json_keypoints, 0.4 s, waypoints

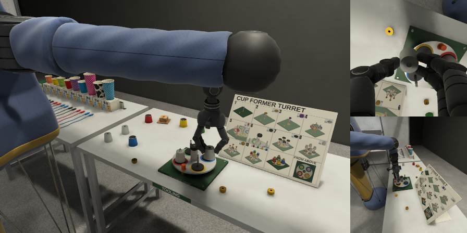R 572 -543 164, 1 0 -100, -24 97 0, 30, tips 0 -28 176, 15 25 178, -15 24 178. Base. Camera -248 -944 710, 75 53 -40, 57 -82 -2
{"arm": {"points": [571.0, -542.6, 284.5, 577.8, -566.9, 164.5, 566.0, -518.6, 164.4], "thumb": [0.0, -27.7, 176.3], "index": [15.2, 25.4, 178.3], "middle": [-15.2, 23.8, 178.0]}, "base": [0.0, 0.0, 0.000]}

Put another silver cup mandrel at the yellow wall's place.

{"arm": {"points": [578.7, -490.2, 295.9, 583.2, -506.3, 175.8, 574.3, -472.5, 176.0], "thumb": [0.0, -15.9, 172.4], "index": [15.2, 15.6, 175.4], "middle": [-15.2, 15.1, 175.2]}}
